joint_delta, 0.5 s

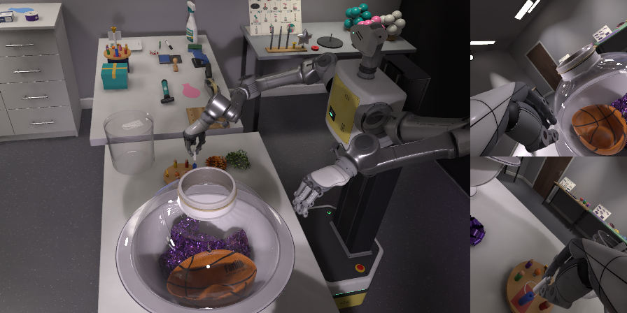R joints 54 37 -53 104 35 -78 54, 708 -89 123, 3 0 -100, 97 24 3, 0, tips 17 40 134, 21 62 135, 7 48 68, -11 47 60. L joints 52 132 -64 135 38 -34 89, 505 553 396, 39 15 -91, -85 -31 -42, 8, tips 17 -38 134, 25 -62 136, 7 -63 135, -12 -64 131. Torso joints 660. Base. Camera 907 1290 1204, -21 -76 -62, -97 23 5

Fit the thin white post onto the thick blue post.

R487497497494486519498501t505511497i498490497m500501499r500499500 L500500500500500501500501t500500500i500499500m500500500r500500500 B500500500
